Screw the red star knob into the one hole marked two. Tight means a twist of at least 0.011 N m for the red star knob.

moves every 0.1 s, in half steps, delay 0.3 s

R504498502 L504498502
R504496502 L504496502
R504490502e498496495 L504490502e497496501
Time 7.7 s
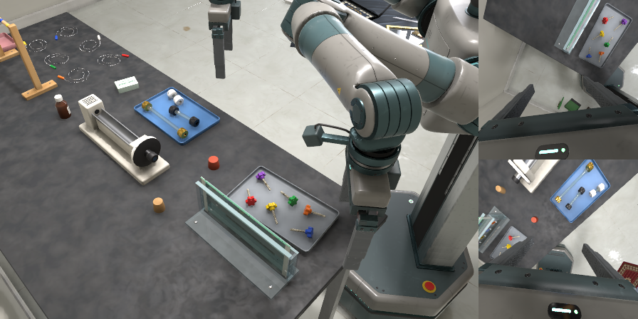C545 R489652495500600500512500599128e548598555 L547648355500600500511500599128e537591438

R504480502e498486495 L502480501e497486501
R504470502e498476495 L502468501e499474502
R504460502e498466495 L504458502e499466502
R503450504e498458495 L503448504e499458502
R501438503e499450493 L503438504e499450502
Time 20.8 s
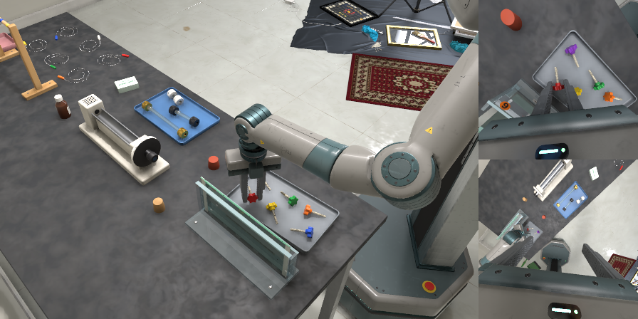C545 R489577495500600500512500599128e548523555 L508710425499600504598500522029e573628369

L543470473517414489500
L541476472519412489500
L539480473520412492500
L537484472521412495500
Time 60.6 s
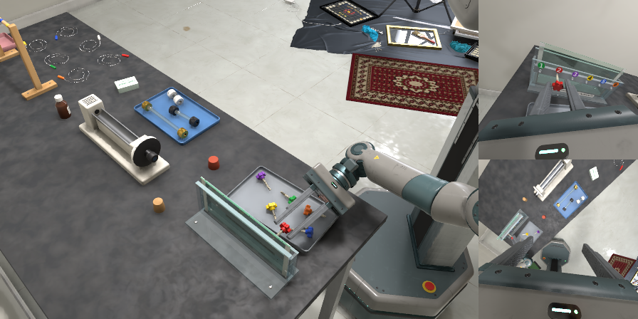C545 R489577495500600500512500599128e548523555 L524701392424531443436452560035e621649367

hold
L504498502499500502497
hold
hold
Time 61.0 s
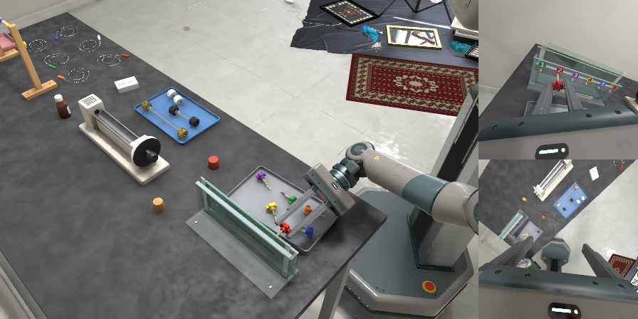C545 R489577494500600500512500599128e548523555 L524702392424531443436452559029e621649367

hold
hold
L502496501466514474500
L502496501434528449500e461482484
L502496501406538430500
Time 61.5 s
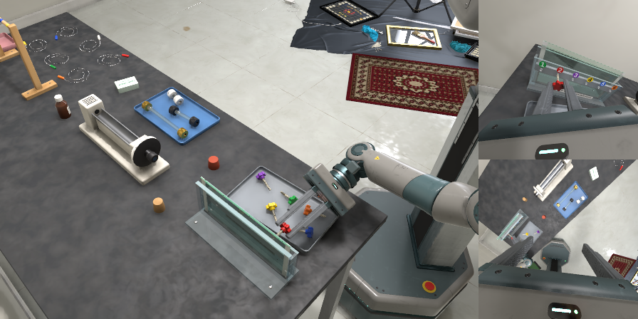C545 R489577495500600500512500599128e548523555 L524702392424530443436451559027e621649367

L502496501396542422500
L501496503391544420496e441472483
L501498503390544417509
L499498502390546417500
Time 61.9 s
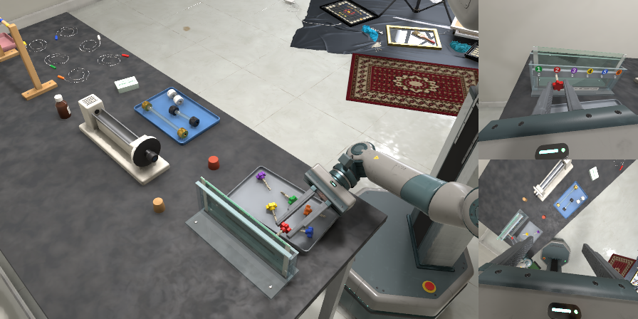C545 R489577494500600500512500599128e548523555 L524701392424531443438492578028e615646364

L499498502392546418500
L499498502392544418500e442472491
L499498502392544418500
L499498502392544418500
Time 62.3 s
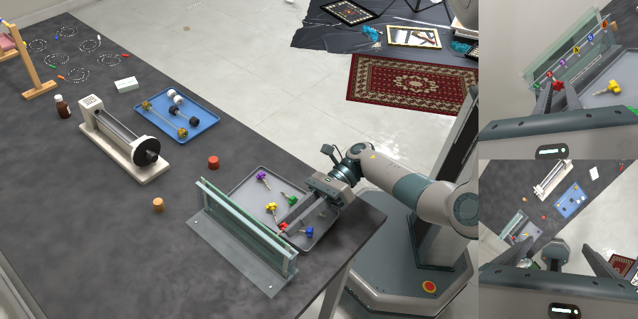C545 R489576494500600500512500599128e548523555 L524701392424530443471563572029e607642362

L501498503392544418500
L501498503392544418500e443474502
L501498503391544420500
L501498503391544420500
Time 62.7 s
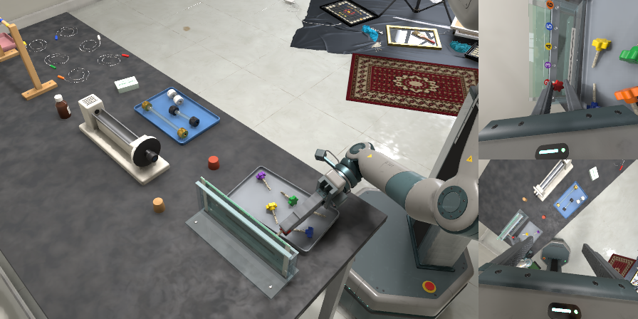C545 R489577495500600500512500599128e548523555 L524701392424531443521595523029e598638361

L502498501391544420500
L502498501392544418500e441472510
L502498501392542418509
L502498501390542417509
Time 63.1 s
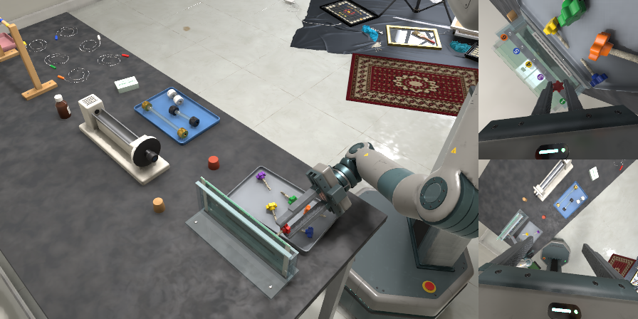C545 R489577495500600500512500599128e548523555 L524701392423530443558570459028e590634362

L501498503392544418500
L499498502392544418500
L501496503393544419500e439470523
L499496502399542424500
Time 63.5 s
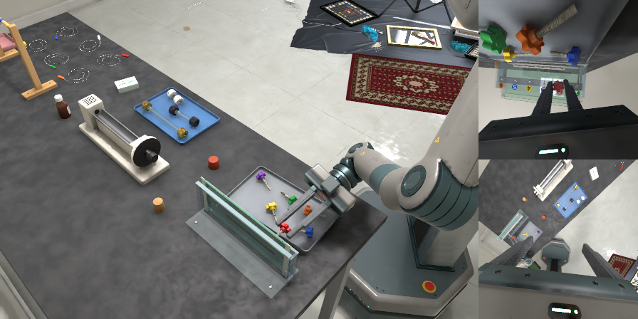C545 R489577494500600500512500599128e548523555 L524702392424531443561503421028e581629364

L499498502409538431509
L499498502424532443500
L501498503437526452500e478490511
L501498503448520460500
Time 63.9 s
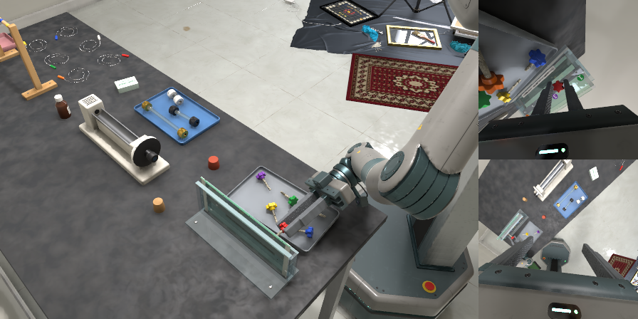C545 R489577494500600500512500599128e548523555 L524701392424531443528436428029e572625367

L501498503458518467500e502500501
L501498503466514474500e508504497
L501498503472512479509
hold
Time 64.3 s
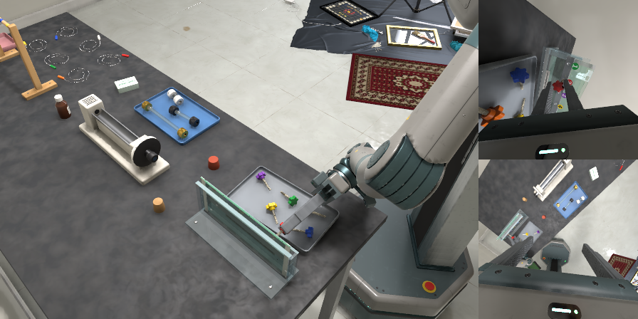C545 R489577495500600500512500599128e548523555 L524701392424530443499411454030e569623369

hold
L503498504496502498500
hold
hold
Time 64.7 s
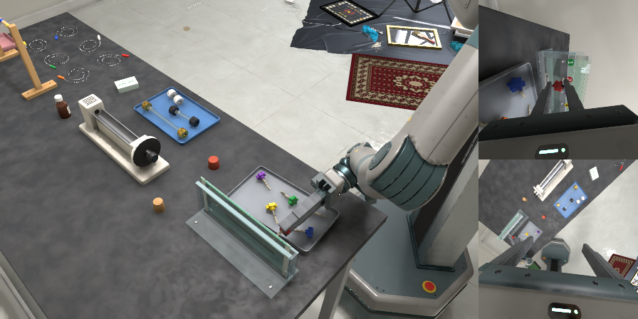C545 R489577495500600500512500599128e548523555 L524701392424531443487406468031e570624368

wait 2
L504498502500500500515
hold
L502498501
hold
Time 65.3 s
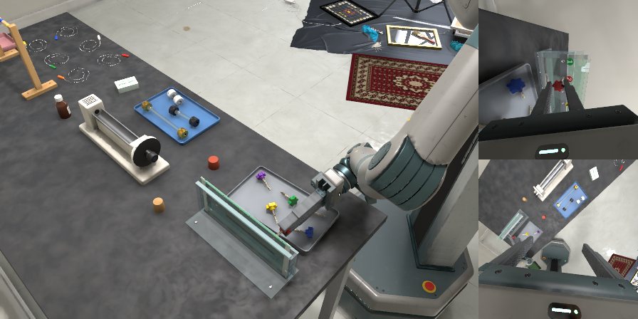C545 R489577494500600500512500599128e548523555 L524701392423530443486406469031e570624368

L508494506
L520488514
L536478527502500496500
L549464536507500490500e517502484
L553450541513500484500e532494464
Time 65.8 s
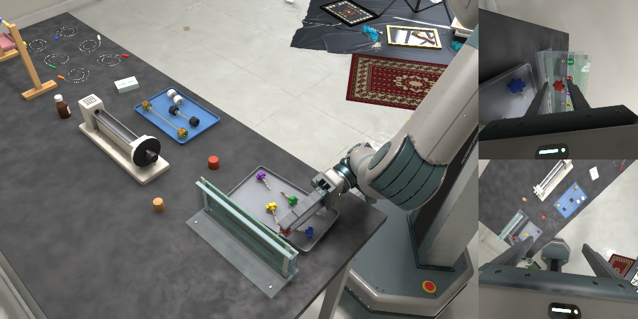C545 R489577495500600500512500599128e548523555 L525701392424530443486406468046e570624368

L551438537518500478500e529478452
L539436529519500476500
L528438521516500477500
L517446515514500482500
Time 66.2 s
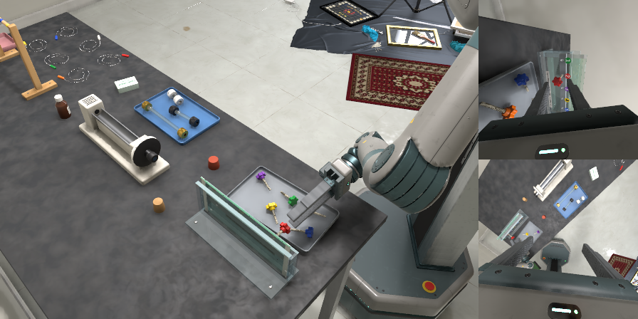C545 R489577495500600500512500599128e548523555 L532696398426538445480409464046e574623364

L510456507508500488500
L506468505504500493500
L504482502502500496500
hold
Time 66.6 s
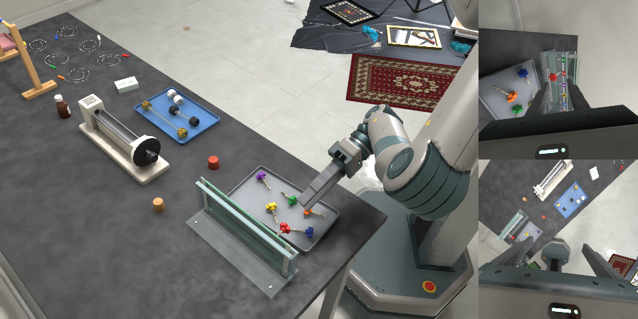C545 R489577494500600500512500599128e548523555 L536687401431552449469416456046e574617358

L502496501
hold
hold
hold
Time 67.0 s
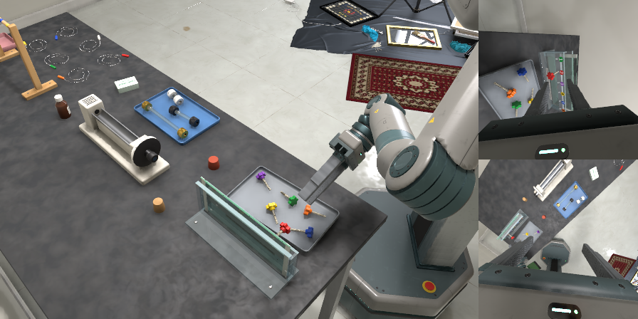C545 R489577495500600500512500599128e548523555 L536684401433554450467417455046e574616357

hold
hold
hold
hold
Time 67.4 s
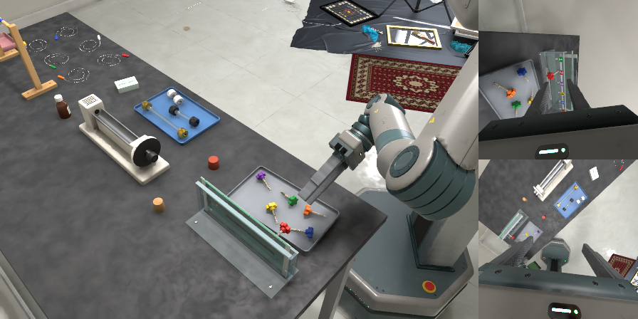C545 R489577495500600500512500599128e548523555 L536684401433554450467417455046e574616357

hold
hold
hold
hold
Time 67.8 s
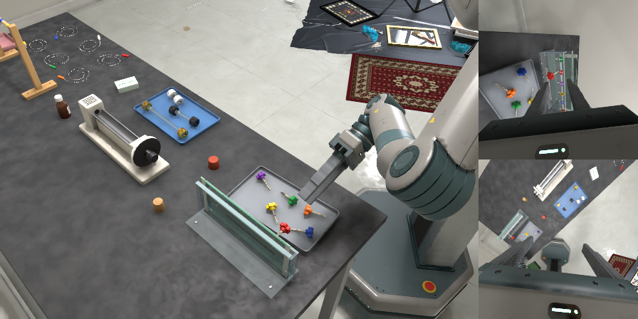C545 R489577495500600500512500599128e548523555 L536684401433554450467417455046e574616357

done
